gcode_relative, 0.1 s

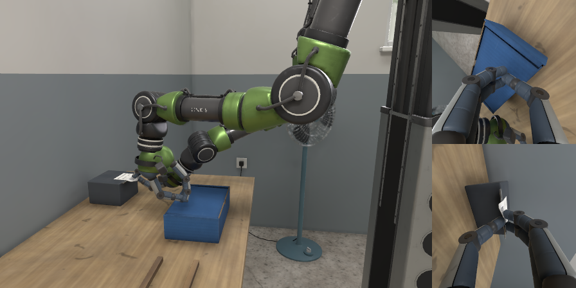R 638 -111 81, 98 -6 -17, 17 -1 99, 0, tips 0 -6 144, 12 6 147, -12 7 146. L 451 61 96, -48 -22 -85, 77 36 -53, 0, tips 0 5 143, 12 -4 146, -12 -3 146. Base. Camera 248 768 396, 16 -96 -22, -99 -16 0

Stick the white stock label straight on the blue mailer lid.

T1 G91 G1 X-7.3 Y0.2 Z8.9 A0.4 B0.1 C0.0 S0.6
T2 G91 G1 X0.0 Y0.0 Z0.0 A0.0 B0.0 C0.0 S0.3
